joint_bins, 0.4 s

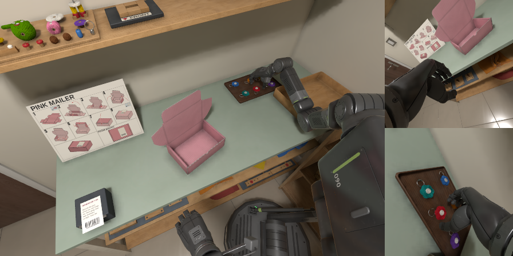R joints -6 33 65 86 30 -76 -33, 206 -741 873, -11 -17 -98, 86 -50 -1, 62, tips 14 8 125, 21 85 126, 4 85 125, -13 85 121, -28 88 109. L joints 60 55 -69 122 63 -51 16, 420 113 983, 9 -11 -99, -64 76 -14, 40, tips 15 -20 124, 21 -74 125, 4 -75 126, -12 -75 121, -28 -76 110. Torso joints 354. Base. Camera 387 203 1640, 15 -58 -80, -98 -20 -4

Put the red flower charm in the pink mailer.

128 123 125 117 127 143 123 165 128 128 128 128 128 128 128 128 128 128 128 128 128 128 128 128 128 128 128 128 128 128 106 128 128 128 128 128 128 128 128 128 128 128 128 128 128 128 128 128 128 128
